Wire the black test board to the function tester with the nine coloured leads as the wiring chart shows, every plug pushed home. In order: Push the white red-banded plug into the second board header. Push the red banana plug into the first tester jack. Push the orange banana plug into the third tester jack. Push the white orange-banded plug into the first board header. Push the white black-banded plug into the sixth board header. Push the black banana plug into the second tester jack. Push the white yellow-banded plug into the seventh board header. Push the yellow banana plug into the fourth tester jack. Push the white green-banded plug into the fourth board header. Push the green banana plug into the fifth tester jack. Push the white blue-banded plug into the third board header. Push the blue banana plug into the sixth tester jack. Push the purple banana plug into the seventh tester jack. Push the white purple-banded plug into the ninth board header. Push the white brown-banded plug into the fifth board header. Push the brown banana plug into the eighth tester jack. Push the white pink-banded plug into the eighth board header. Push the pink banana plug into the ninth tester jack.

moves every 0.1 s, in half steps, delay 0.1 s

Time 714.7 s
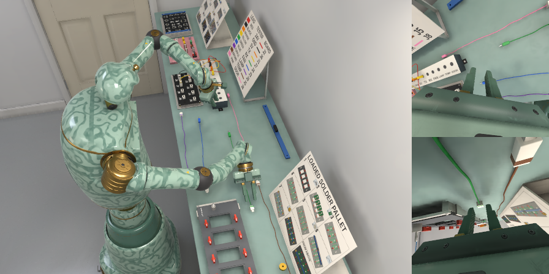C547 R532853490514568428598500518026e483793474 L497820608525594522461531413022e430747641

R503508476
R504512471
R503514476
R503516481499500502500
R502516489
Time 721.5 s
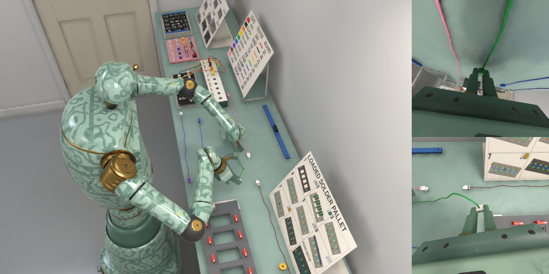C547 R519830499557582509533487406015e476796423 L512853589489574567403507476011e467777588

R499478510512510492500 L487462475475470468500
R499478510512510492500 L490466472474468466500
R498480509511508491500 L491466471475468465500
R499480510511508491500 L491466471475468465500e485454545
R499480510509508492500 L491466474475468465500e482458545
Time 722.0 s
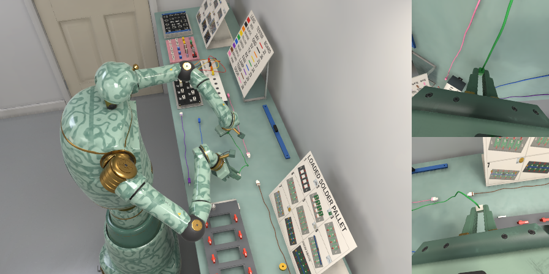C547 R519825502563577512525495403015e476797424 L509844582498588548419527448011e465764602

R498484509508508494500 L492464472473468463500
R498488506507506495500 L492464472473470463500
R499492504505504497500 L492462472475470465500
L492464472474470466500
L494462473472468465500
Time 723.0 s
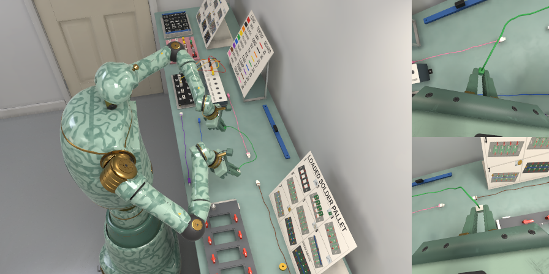C547 R519822503567573513519500402015e476799426 L506825569540590516481526405011e454751622

L498484490489488485500
L498490496494492492500
L498496499
hold
hold
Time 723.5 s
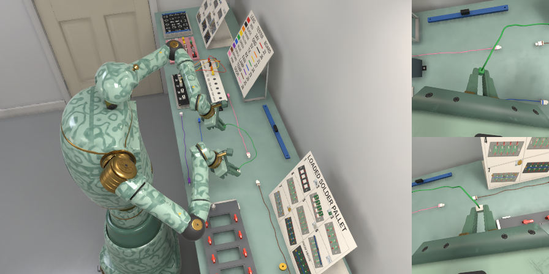C547 R519822503567573513519500402015e476799426 L506822567547587514492520402011e452750623

hold
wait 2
B500501500
B498505500
B496511500
B494517500
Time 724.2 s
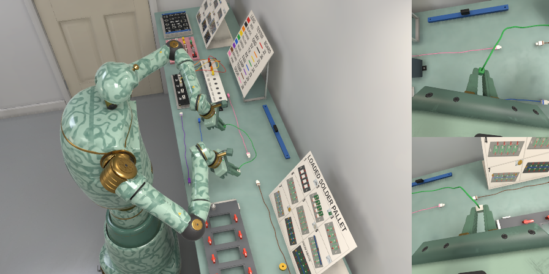C547 R519822504567573513519500402015e476799427 L505823568547587514492520402011e452750624

B492521500
B491526500
B489531499
B488536499
B486540500
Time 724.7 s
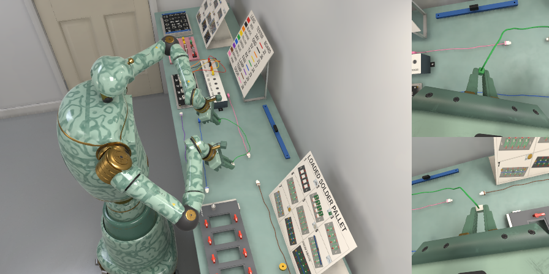C547 R513822515567573513519500402015e469799437 L499822579547587514491520402011e446750635

B485543500
B484545500
B483549499
B482551500
B481553500
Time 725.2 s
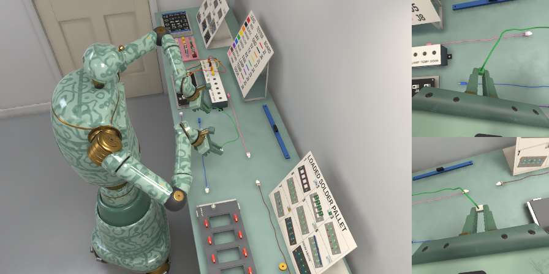C547 R501822535567573513519500402015e457799458 L487822599547587514491520402011e434750656

B481553500
B481554499
B481553499
B481553499
R498498499 B482552500
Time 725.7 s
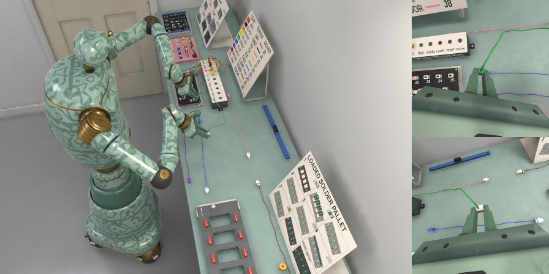C547 R486822561567573513519500402015e442799484 L472823625547587514491520402011e419750681

B482551500
B483548500
B484545499
B485542499
B486538500
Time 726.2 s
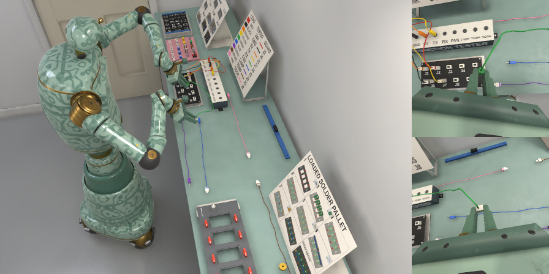C547 R472821585567573513518500402015e428799507 L459822649547587514491520402011e406750705

B488534500
B490530500
B491526500
B493520500
B495515500
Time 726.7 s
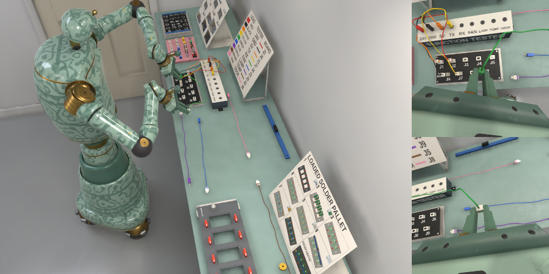C547 R463821600567573513518500402015e419799523 L450823665547587513491520402011e397750721

B497510500
hold
hold
hold
hold
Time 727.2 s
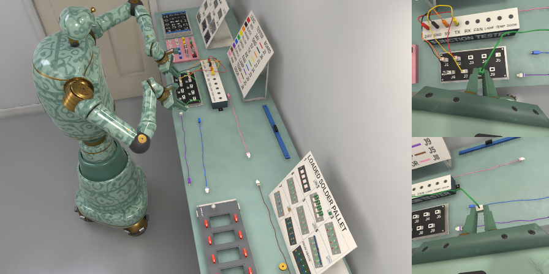C547 R461821604567573513518500402015e417799527 L447823669547587513491520402011e395750725

hold
R500500516 L501498514498498499500
R501500535 L503498530498496496500
R503500566 L505498555494494492500
R503500590 L507498578492490488500
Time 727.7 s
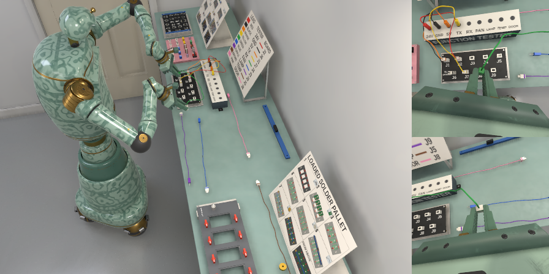C547 R461822607567573513518500402015e418799530 L448822671548587514493520402011e393751727

R503500609 L508496597491488486500
R503500615e519498609 L510496604492488485500
R502500616e513490610 L511494608490486484500
R503500615e506486609 L511494608490486484500
R505500616e499480608 L511494608490486484500
